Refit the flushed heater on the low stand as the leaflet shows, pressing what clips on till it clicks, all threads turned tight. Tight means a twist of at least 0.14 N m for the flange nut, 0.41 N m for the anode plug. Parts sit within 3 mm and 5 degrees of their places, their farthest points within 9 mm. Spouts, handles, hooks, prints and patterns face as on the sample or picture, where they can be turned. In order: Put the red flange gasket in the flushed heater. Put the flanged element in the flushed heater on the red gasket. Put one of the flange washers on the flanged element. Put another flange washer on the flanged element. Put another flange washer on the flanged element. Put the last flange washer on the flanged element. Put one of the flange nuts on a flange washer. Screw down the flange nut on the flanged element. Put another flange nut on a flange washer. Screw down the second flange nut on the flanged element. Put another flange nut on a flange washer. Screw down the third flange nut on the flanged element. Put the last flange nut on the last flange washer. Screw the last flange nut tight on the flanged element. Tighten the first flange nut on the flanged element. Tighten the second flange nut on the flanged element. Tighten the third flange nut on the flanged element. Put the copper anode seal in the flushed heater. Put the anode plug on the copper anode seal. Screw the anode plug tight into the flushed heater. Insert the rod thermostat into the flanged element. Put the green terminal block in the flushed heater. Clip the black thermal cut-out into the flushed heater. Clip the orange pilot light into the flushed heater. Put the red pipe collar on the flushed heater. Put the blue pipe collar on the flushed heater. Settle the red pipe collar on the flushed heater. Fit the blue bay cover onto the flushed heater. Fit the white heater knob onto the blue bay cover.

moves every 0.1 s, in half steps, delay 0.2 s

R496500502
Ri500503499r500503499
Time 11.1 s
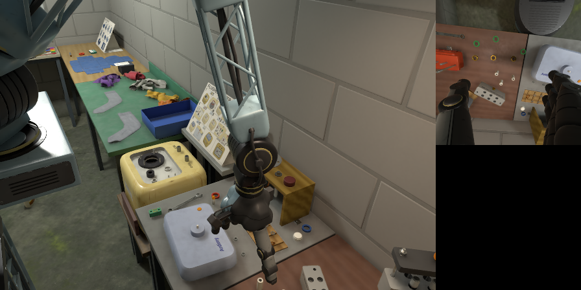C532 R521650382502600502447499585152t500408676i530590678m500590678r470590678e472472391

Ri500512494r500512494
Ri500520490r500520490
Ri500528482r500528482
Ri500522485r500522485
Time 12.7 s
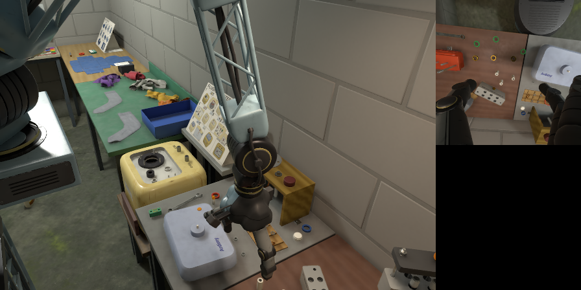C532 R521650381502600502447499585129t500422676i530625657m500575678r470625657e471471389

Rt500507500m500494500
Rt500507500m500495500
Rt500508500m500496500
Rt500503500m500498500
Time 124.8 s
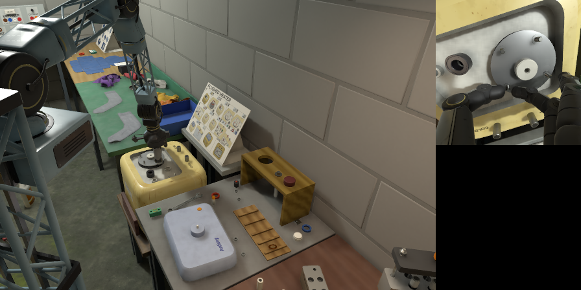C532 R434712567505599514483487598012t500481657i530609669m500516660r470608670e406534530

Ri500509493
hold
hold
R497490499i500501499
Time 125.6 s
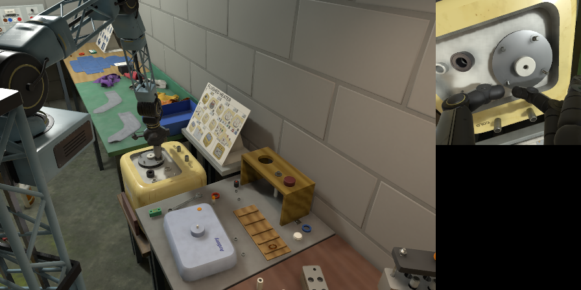C532 R435708567505599514483487598013t500481657i530624658m500517660r470618663e407531529

R563482399i500502498
R568490392499502503500
R567496390
R567498390499502503500
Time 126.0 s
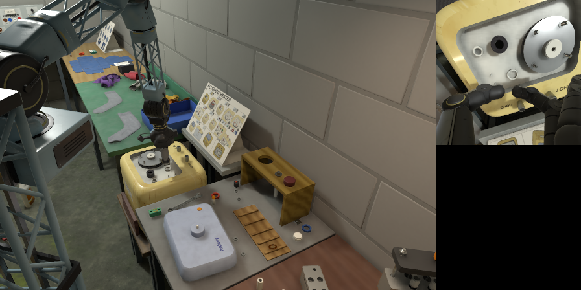C532 R448701548505599514483487598013t500481657i530623658m500517660r470618663e418521523

R566498393
R566498393497500504500
R566500393497500504500
R565500394499502503500
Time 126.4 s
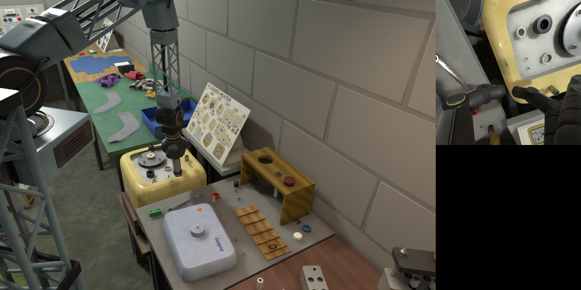C532 R464699525504599515485486598013t500481657i530623659m500517660r470618663e438516511

R565500394499502503500
R563500395
R563500395497500504500
R560500398500500504500
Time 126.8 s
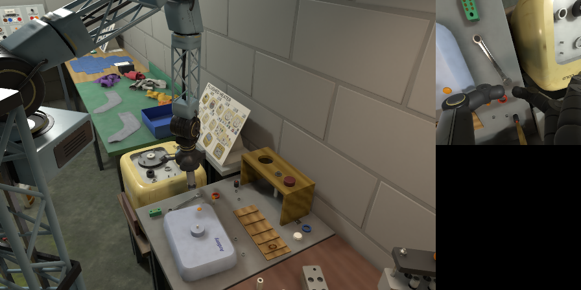C532 R479698502503599515486486598013t500481657i530623659m500517660r470618663e458513493

R556502403500502504500
R554502407
R551502410499500503500
R554502411
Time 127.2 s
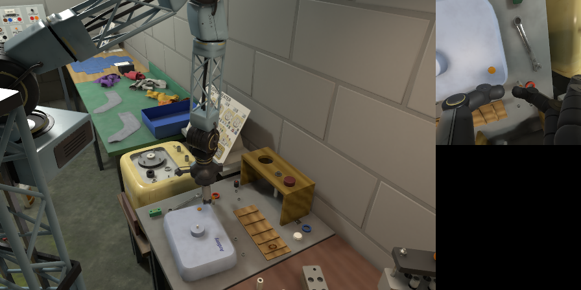C532 R494696480501599515487485598013t500481657i530623659m500517660r470618663e475510469

R556502407499500503500e586548263
R559504404e575556262
R558510402e563568262
R564522401501500502500e553586277
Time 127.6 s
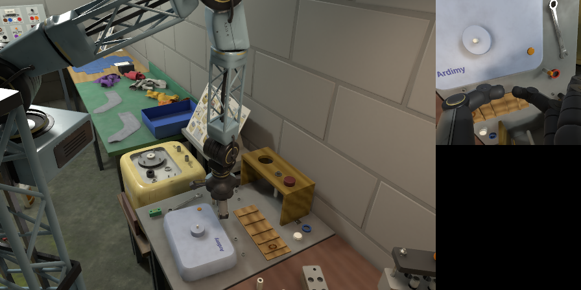C532 R508695460500599515487485598013t500481657i530623659m500517660r470618663e485509443

R562542404
R551558422
R533572448
R514570476
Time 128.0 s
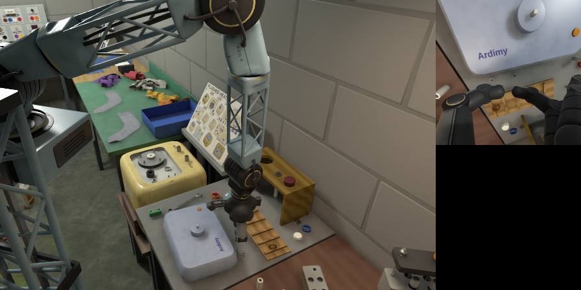C532 R522700439498599515487484598013t500481657i530623659m500517660r470618663e492514413

R502558495
R497540504
R495522507
hold
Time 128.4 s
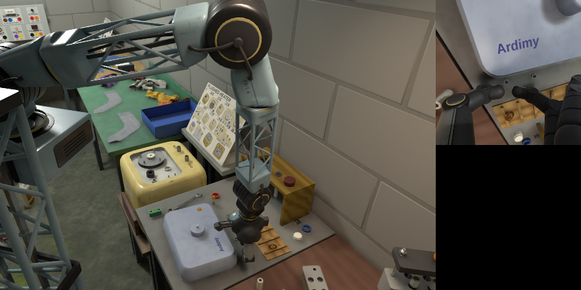C532 R526711432498599516488484598013t500481657i530623659m500517660r470618663e496526403

hold
hold
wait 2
R493504508
R494504510
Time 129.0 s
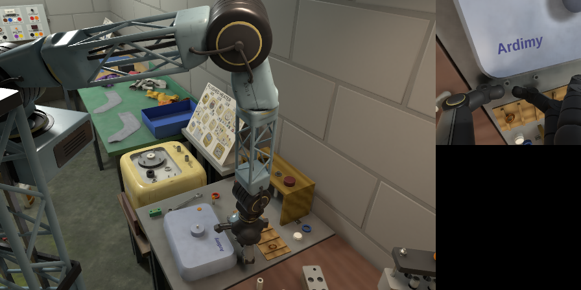C532 R526713432499599516488484598013t500481657i530623659m500517660r470618663e496528404

hold
R493506508498500501500
hold
hold
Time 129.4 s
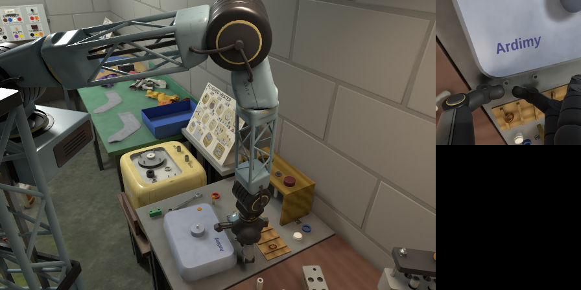C532 R526712433499599515488485598013t500481657i530623659m500517660r470618663e496527405

R494512506
R494522506
R494530506
R494530506
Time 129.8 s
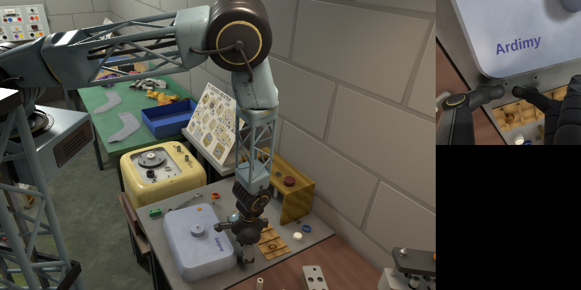C532 R526713433498599515488485598013t500481657i530623659m500517660r470618663e496528405

R494526506
R495520507
R495514507
hold
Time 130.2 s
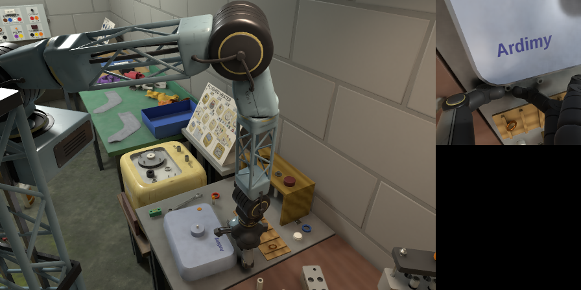C532 R526718432498599515488485598013t500481657i530623659m500517660r470618663e497532405

hold
Rt500502500i500502498m500498500r500507494
R493508508t500505500m500495500
hold
Rm500495500
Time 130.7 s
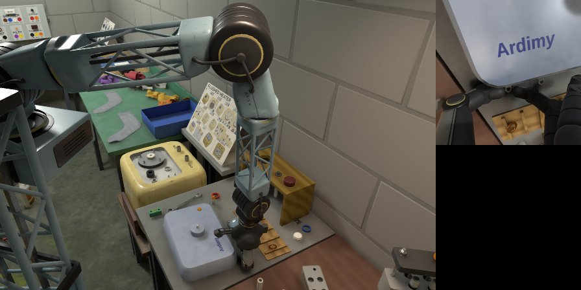C532 R526718432498599515488485598012t500481657i530623659m500516660r470619662e498533405

Rt500499501m500499500
Rt500500499i500501499m500497498r500499501
Rt500501498i500498502m500495497r500495504
Ri500495504r500492507
Rt500503499i500494505m500495498r500492507
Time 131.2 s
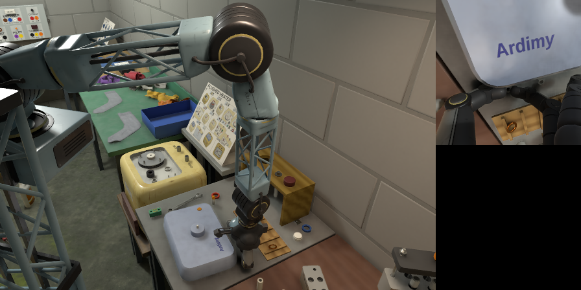C532 R526718432498599515488485598006t500484658i530622660m500513660r470625657e498533405

Rt500504499i500493505r500492506
Ri500495504m500495498r500492506
Ri500495503r500493505
Ri500494504m500494497r500492505
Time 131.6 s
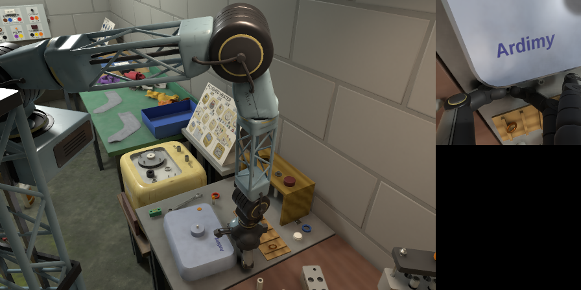C532 R526718432498599515488485598006t500484657i530614666m500513660r470616665e498533405

hold
Ri500494504r500495503
R495502507r500495503
R495488507
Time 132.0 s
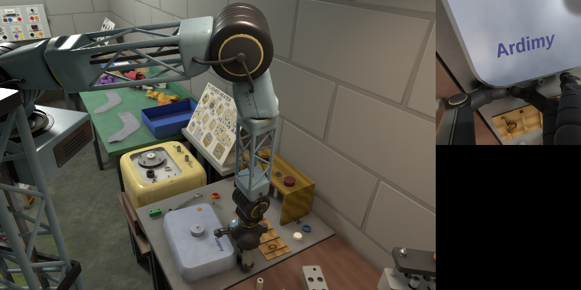C532 R526718432498599515488485598006t500484658i530608670m500513660r470606671e498533405

R491466509i500499500r500496502
R488438516
R481420528500500500500
R466414555500504500500i500497501r500498501
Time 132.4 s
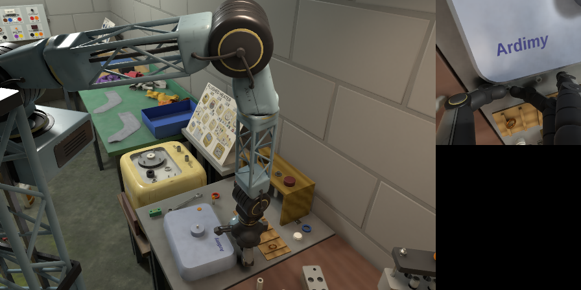C532 R526714432498599515488485598006t500484658i530603673m500513660r470602674e497529405

R449424581498508501500
R436446604498510501500i500495502r500498501
R428472615498510501500i500495502
R425494617498508501500
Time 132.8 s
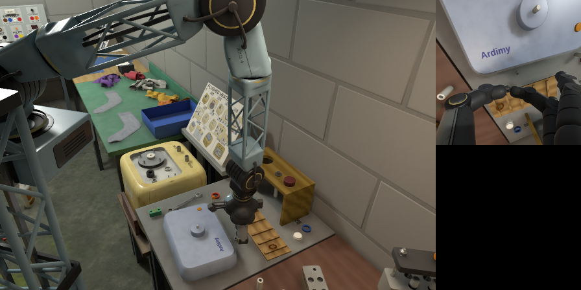C532 R520696441499599516492484598006t500484658i530601674m500513660r470599675e491512413

R423506618498508501500
R422510620498508501500
R421512619498510501500
R424512619500510500500
